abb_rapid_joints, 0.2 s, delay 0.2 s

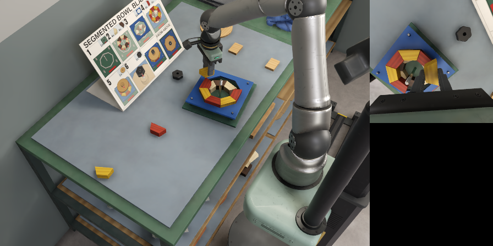R joints 49 28 34 108 -19 50 117, 489 -178 122, 1 1 -100, 84 -54 0, 29. Torso joints 496. Camera -18 739 1162, 34 -50 -80, -84 -55 -1
MoveAbsJ [48.7,27.9,33.8,107.8,-18.9,50.0,117.3], vmax, fine, tool0;
g_MoveTo 28.8;
Set_torso [496.3];

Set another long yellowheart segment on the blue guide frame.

MoveAbsJ [51.3,28.8,32.5,109.8,-20.0,47.3,119.3], vmax, fine, tool0;
g_MoveTo 17.8;
